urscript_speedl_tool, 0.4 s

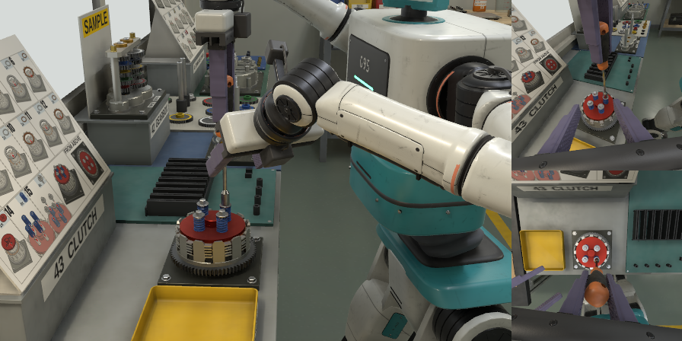R -53 278 960, 1 100 0, 20 0 98, 33. L -29 325 845, -34 60 72, 91 0 42, 65. Base. Camera 549, 0 37 93, 100 0 0

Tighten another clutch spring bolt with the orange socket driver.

speedl(in_tool([0.001, 0.000, 0.001, 0.02, -0.02, 2.26]), a=5) # right
rq_move(254) # right
speedl(in_tool([0.000, 0.000, 0.000, 0.00, 0.00, 0.00]), a=5) # left
rq_move(126) # left
set_base([0.000, 0.000, 0.000])
